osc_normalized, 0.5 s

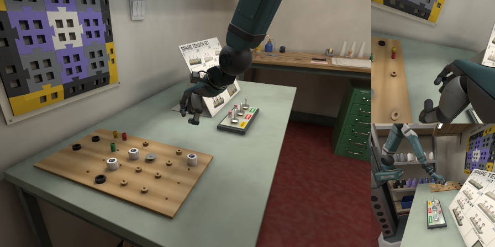R 539 -203 87, 21 19 -96, 69 -73 0, 23, tips 17 21 107, 17 74 108, 6 44 74. Base. Camera 316 395 375, 32 -85 -42, -93 -36 0

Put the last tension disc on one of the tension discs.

[0.274, 0.594, -0.138, -0.012, 0.016, 0.330, 0.52, 0.000, 0.000, 0.000, 0.000, 0.000, 0.000, 0.000, 0.000, 0.000, 0.000, 0.000, 0.000]
